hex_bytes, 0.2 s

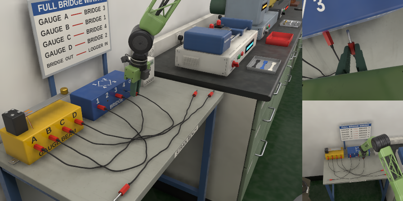R -69 500 991, -14 99 9, 51 0 86, 14. Base. Camera 542, 0 47 88, 100 0 0

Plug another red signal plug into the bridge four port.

83982A80B800800800EF9800800800
